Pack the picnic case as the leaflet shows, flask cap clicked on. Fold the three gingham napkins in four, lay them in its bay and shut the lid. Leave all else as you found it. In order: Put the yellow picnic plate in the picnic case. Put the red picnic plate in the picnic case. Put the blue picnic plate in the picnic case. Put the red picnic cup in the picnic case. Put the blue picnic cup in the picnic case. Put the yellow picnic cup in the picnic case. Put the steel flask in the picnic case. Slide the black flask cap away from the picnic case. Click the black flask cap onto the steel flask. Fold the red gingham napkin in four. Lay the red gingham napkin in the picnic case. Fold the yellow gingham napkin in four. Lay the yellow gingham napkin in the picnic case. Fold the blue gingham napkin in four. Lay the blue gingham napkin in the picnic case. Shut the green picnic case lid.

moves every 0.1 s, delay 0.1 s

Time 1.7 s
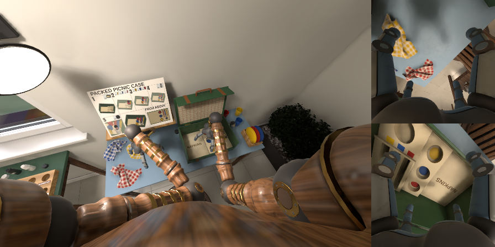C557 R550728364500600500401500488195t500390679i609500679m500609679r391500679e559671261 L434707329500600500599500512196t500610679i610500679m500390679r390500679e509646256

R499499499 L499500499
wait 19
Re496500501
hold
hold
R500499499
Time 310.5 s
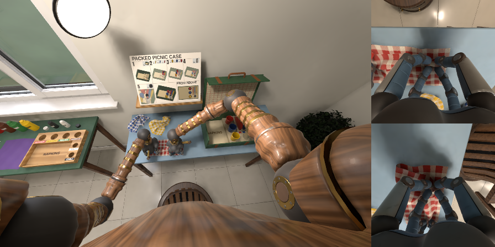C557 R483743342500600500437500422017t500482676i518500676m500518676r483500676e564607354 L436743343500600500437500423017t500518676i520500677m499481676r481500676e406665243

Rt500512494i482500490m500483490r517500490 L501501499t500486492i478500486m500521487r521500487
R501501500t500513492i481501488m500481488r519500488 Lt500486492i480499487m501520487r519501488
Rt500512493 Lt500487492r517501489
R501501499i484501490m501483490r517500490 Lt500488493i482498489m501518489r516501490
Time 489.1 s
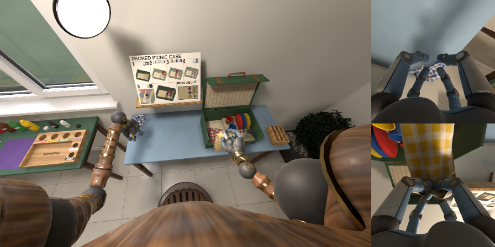C557 R572679351491532594427433515006t500485674i510497672m497511671r490500671e638625205 L404713369499598517475517405036t500528679i528500679m500472679r472500679e396661254

R498506516493500499500e519499540
R498506516493500499500e516499538
R498507515492500499500e509503532
R498507515492500499500e503507527
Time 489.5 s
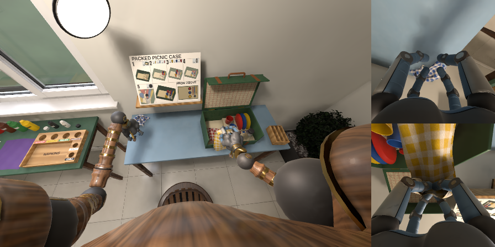C557 R571683360491543590426436523006t500485673i510497672m497511671r490500671e646624221 L404713368499598517475517405036t500528679i528500679m500472679r472500679e396661254

R498506515492501499500e500509524
R497506515492500499500e499509524
R497507516492500499500e501506528
R498508517492500499500e499507529
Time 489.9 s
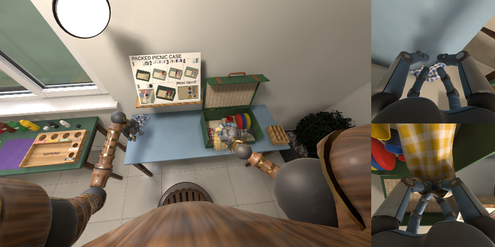C557 R571687367491554584426441531006t500485673i510497672m498511671r490500671e647628232 L404713368499598518475517405036t500528679i528500679m500472679r472500679e396661254

R498508517492500499500e496510526
R498508517493500499500
R497508518493500499500
R498508519492500499500
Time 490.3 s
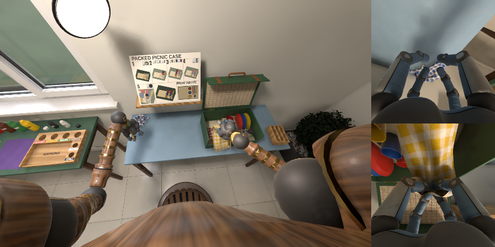C557 R570691374492562578425445536006t500485673i510497672m498511671r490500671e646631244 L405713368499598517475517405036t500528679i528500679m500472679r472500679e396661253

R498508519492501499500
R498508519493501499500e493506529
R497509518493500499500e487512523
R497509518493500499500e489509525
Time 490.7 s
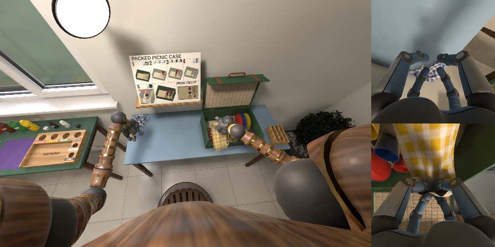C557 R569696383493572569425451544006t500486673i510497671m498511671r490500671e645632258 L404713368499598517475517405036t500528679i528500679m500472679r472500679e396661253

R497508518494500499500t500519487e492505528
R497508518494500499500e488509523
R498509518494500499500e482514518
R497509519495500499500i473503479e485510520
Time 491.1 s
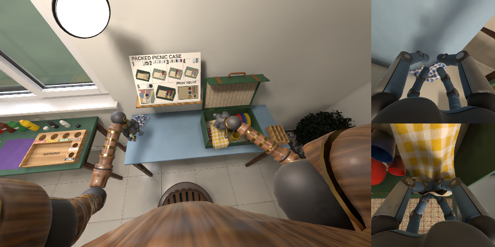C557 R568701392494579561424457548006t500486673i510497671m498511671r490500671e641635268 L404713368499598517475517405036t500528679i528500679m500472679r472500679e396661253

R497509518496500499500
R498508517495500499500
R499507516496500500500e487506519
R498506515497500500500e481513512
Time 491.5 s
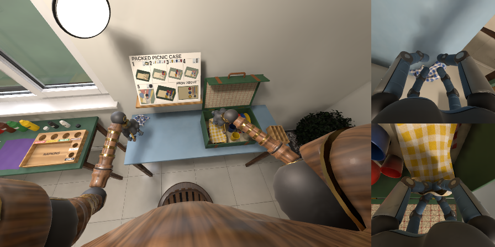C557 R567705400494584554423462551006t500486673i510497672m497511671r490500671e636638278 L405713368499598517475517405036t500528679i528500679m500472679r472500679e397661253

R498506511497500499500e484509512
R498504508497500499500
R499503506
R500502504499500500500
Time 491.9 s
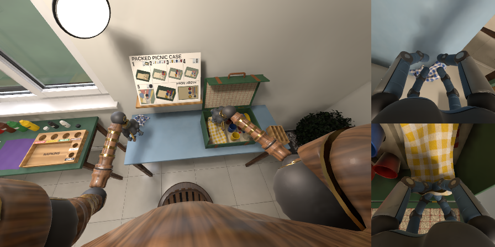C557 R567708404495586550423464553006t500486673i510497672m497511671r490500671e630641284 L405713368499598518475517405036t500528679i528500679m500472679r472500679e397661253

R500500502
hold
hold
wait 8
R499497499
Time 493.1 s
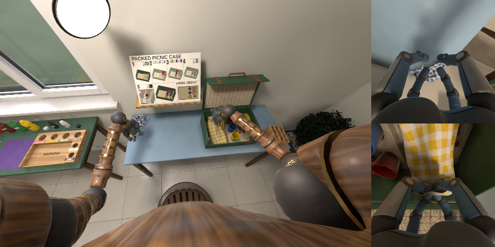C557 R567709406495587549423465553006t500486673i510497672m497511671r490500671e630641285 L405713368499598517475517405036t500528679i528500679m500472679r472500679e397661253

R499495500
R500493501501500500500
R500491501
R500490501
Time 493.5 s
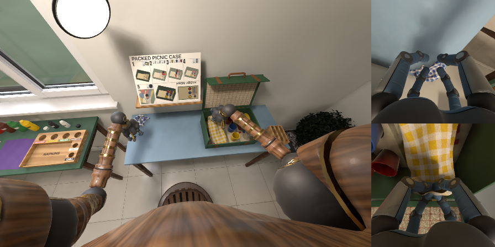C557 R566707406494586550423464553006t500486673i510497672m497511671r490500671e630640285 L405713368499598517475517405036t500528679i528500679m500472679r472500679e397661253

R500490502501500500500
R500492502
R499494500
R499496499
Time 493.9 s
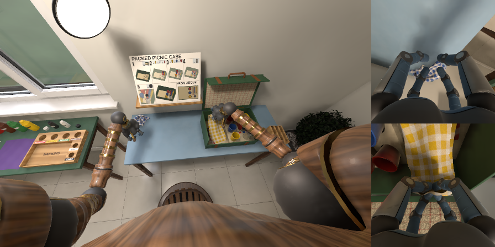C557 R566704407494586551423464553006t500486673i510497672m497511671r490500671e631640286 L405713368499598517475517405036t500528679i528500679m500472679r472500679e397661253

hold
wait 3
R500501498
R500503498499500501500
R500504497
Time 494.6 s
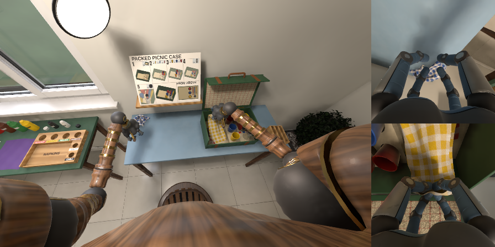C557 R566703407494586551423464553006t500486673i510497672m497511671r490500671e631640286 L405713368499598517475517405036t500528679i528500679m500472679r472500679e397661253

R500505495498500501500
R500507493497499502500
R501508493497499502500
R501509491496499502500
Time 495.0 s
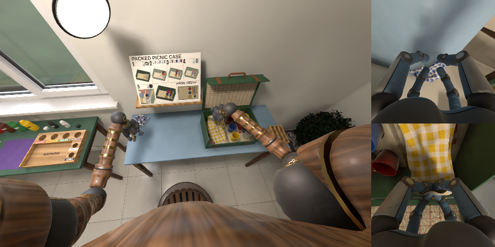C557 R566706406492587548424464554006t500486673i510497672m497511671r490500671e631640286 L405713368499598517475517405036t500528679i528500679m500472679r472500679e397661253

R500508488495499503500
R501507487495499502500
R501506486494499502500
R500504485494500502500
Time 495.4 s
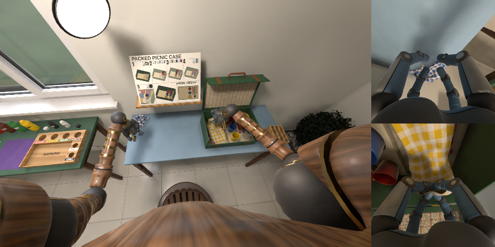C557 R567710401488590542424465555006t500486673i510497672m498511671r490500671e632639284 L405713368499598517475517405036t500528679i528500679m500472679r472500679e397661253

R500503484495500502500
R500503484495499502500
R500503484495499502500m502472479
R500503483495499502500
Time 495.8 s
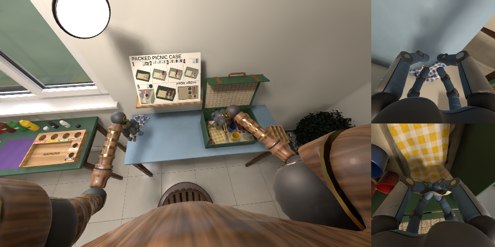C557 R567712394485593535425467557006t500486673i510497672m498511671r490500671e633639282 L405713368499598517475517405036t500528679i528500679m500472679r472500679e397661253

R501503483495499501500
R500503483495499501500
R500504484495499501500t500519487
R500505485494499501500
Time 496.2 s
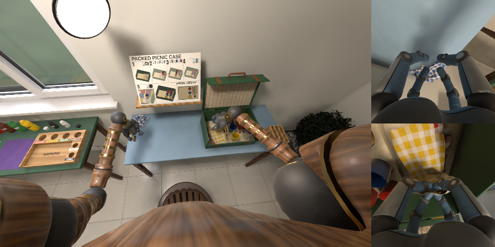C557 R567714387483595528425469559005t500486673i510497672m498511672r490500671e634639279 L404713368499598517475517405036t500528679i528500679m500472679r472500679e397661253

R500506485494500501500
R500506486495500500500
R500505488496499500500
R499504490497499500500
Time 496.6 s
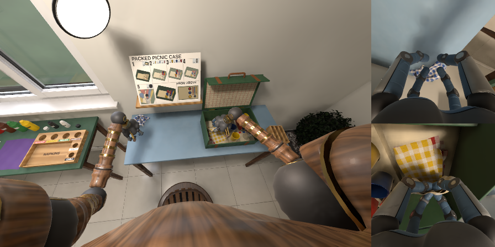C557 R567717381481596521425473560005t500486673i510497672m498511672r490501671e635639278 L404713368499598517475517405036t500528679i528500679m500472679r472500679e397661253

R499504491497500500500
R499503493
R500501495498500500500
hold
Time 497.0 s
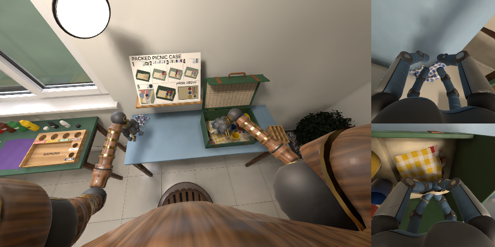C557 R566719377481597516425475561005t500486673i510497672m498511672r490501671e635639278 L404713368499598517475517405036t500528679i528500679m500472679r472500679e397661253

hold
hold
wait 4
R500501498
R501503496501499499500
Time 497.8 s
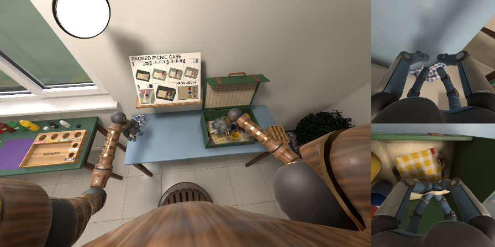C557 R567719376481597515425476561005t500486673i510497672m498511672r490501671e635639278 L404713368499598517475517405036t500528679i528500679m500472679r472500679e397661253

R502505494501498499500
R503506493500497498500
R504509491499497498500
R504510491500497498500e503497501
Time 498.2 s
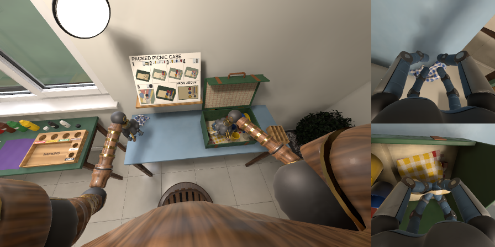C557 R567722374482597515423477559005t500486673i510497672m498511672r490501671e636639277 L405713368499598518475517405036t500528679i528500679m500472679r472500679e397661253

R505510491500497497500
R506510492500497497500
R507511493500497497500
R508511494500497497500
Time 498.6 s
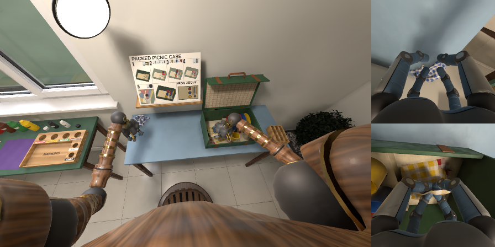C557 R570727371485598514419480556005t500486673i510497672m498511672r490501671e637637276 L404713368499598517475517405036t500528679i528500679m500472679r472500679e397661253

R507509495500498497500
R505507496
R504505497499499498500
R503503497
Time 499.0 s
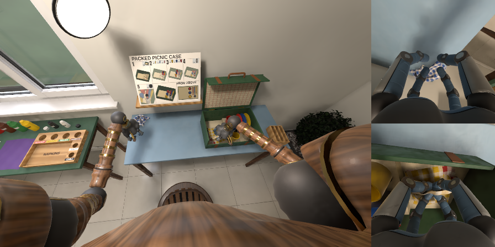C557 R573731369489598513417483553005t500486673i510497672m498511672r490501671e637637275 L404713368499598517475517405036t500528679i528500679m500472679r472500679e397661253

R501501498
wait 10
Rt500515490i479503484m502477484r521499485
Rt500512493i483503488m502481488r517499489
Rt500508496i488503493m502486492r512499493
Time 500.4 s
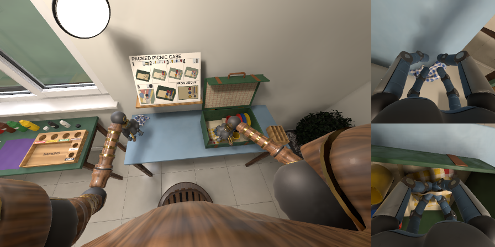C557 R574732369490599512416485553006t500486673i510497672m498511672r490501671e637637276 L404713368499598517475517405036t500528679i528500679m500472679r472500679e397661253

Rt500505498i492503496m502490495r508499496
R500498498t500504498i494503497m502492496r506499497
R500497497t500499501i501503501m502499500r499500501
R501494495t500493503i510503504m502508504r490500505
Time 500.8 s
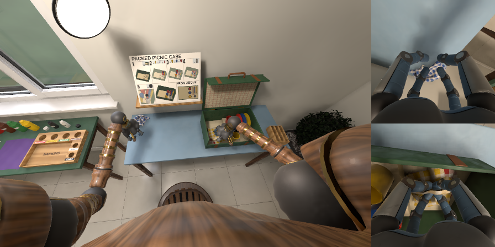C557 R574732368490599512416485553008t500485675i511497673m499512674r489500673e638637275 L404713368499598517475517405036t500528679i528500679m500472679r472500679e397661253

R501492493t500492504i512503506m501511505r487500506
R502490492t500492503i513502505m500512504r487500505e502500493
R502487492i507500503m500507503r493500503e497507486
R501484492m500503501r497500501e496508486
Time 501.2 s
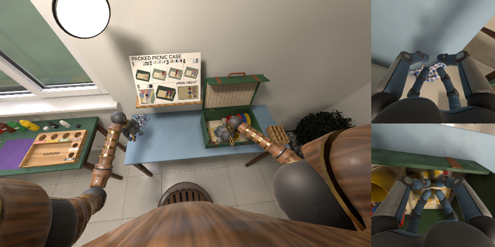C557 R575728366490599512416485553028t500476679i524500679m500524678r477500678e639636273 L404713368499598517475517405036t500528679i528500679m500472679r472500679e396661253

R500481492e501502492
R500478494t500497500i503500500m500503500r497500500
R499478496
R497478497
